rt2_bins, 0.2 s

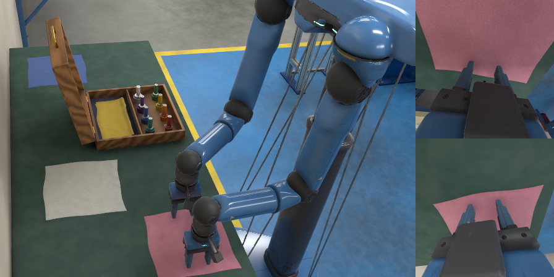R 421 66 26, 0 -1 -100, -100 6 0, 50. L 433 256 27, 0 0 -100, -100 6 0, 50. Base. Camera 793 970 1162, -33 -70 -64, -94 33 11

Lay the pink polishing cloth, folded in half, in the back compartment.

0 128 128 122 128 128 128 119 128 128 122 128 128 128 120 128 128 128
